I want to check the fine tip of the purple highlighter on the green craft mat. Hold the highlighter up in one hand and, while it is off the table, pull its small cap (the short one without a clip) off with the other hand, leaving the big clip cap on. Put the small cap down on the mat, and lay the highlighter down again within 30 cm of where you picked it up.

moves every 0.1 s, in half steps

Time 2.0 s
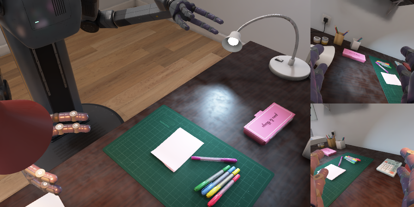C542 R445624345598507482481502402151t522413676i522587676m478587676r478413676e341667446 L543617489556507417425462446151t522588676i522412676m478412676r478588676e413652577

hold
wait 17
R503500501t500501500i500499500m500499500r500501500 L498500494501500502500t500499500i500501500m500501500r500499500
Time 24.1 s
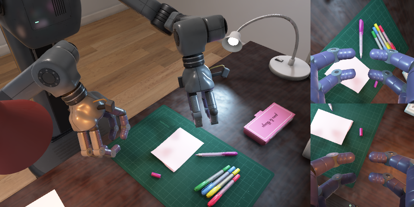C542 R468647367545588488465505406024t522478656i522521656m478521656r478479656e350648397 L532647387521589459498459409024t522522656i522478656m478478656r478521656e508624514

hold
hold
L500500500
done
